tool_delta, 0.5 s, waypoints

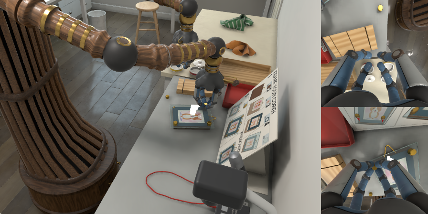R 224 775 981, 0 100 0, -93 0 -37, 12, tips 0 -15 179, 16 0 179, 0 17 179, -16 -1 179. L 129 699 1211, -1 100 0, -93 -1 -37, 30, tips 0 25 179, 25 0 179, 0 -25 178, -25 0 179. Base. Camera 822, 1 63 77, 100 -2 0

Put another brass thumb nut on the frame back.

R501501504500500603488t500509495i488501494m500487493r513501492 L500500500500500500500t500500500i499500500m500501500r500500500 B500500500
